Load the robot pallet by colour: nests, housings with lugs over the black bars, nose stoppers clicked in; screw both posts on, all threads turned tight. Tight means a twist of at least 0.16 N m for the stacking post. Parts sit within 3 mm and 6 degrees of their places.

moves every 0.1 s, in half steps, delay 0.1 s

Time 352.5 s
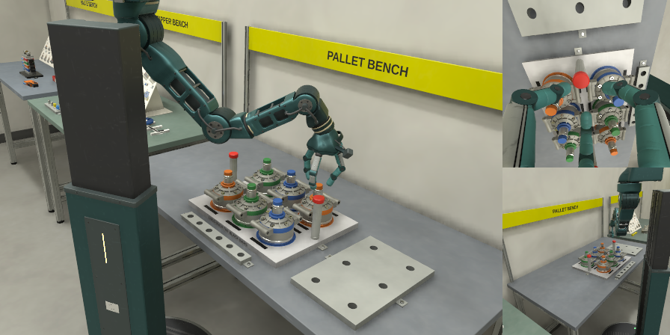C525 R550641543494600499400494495052t500466653i530517653m470517652e480612561

R458452513500492491500
R466466511501494494500
R478480506
R490492501
R497498501502500501500
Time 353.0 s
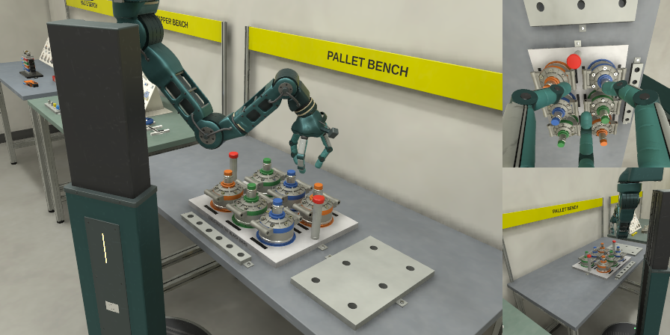C525 R543632545500600499401500490052t500466653i530517653m470517652e477615562

hold
hold
hold
hold
hold
hold
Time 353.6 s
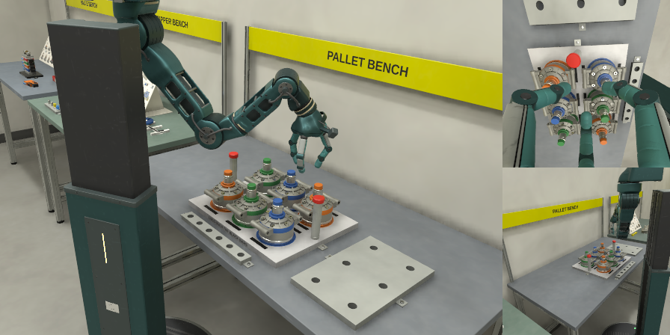C525 R543632546499600500401499490052t500466653i530517653m470517652e477615561

hold
hold
R500500500
hold
hold
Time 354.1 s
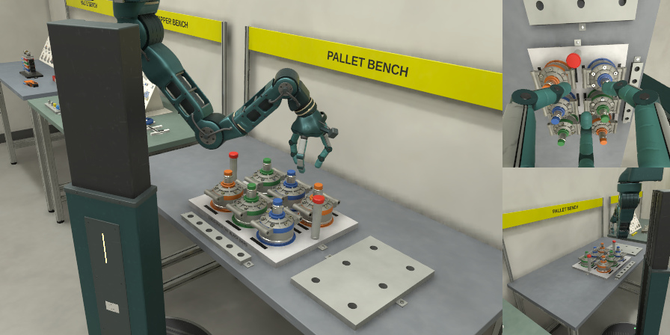C525 R543633546499600500401499490052t500466653i530517653m470517652e477615561

hold
